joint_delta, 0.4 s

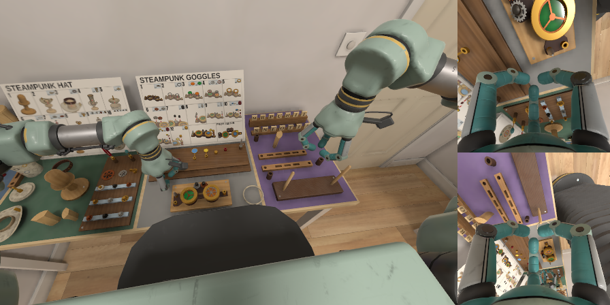R joints 97 65 -78 133 -120 126 74, 344 -290 1035, 0 0 -100, -67 74 0, 16, tips 0 -16 132, 14 8 132, -14 8 133. L joints 85 40 -98 121 -130 99 -121, 408 161 873, 0 0 -100, -99 -12 0, 15, tips 0 16 132, 13 -8 133, -14 -8 133. Torso joints 359. Base. Head -8 52. Camera 99 -12 1386, 61 -9 -79, -14 -99 0

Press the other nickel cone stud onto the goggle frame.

R500500500500500500500499t500500500i500500500m500500500 L526496488260576461281501t500500500i500500500m501501500 B500500500
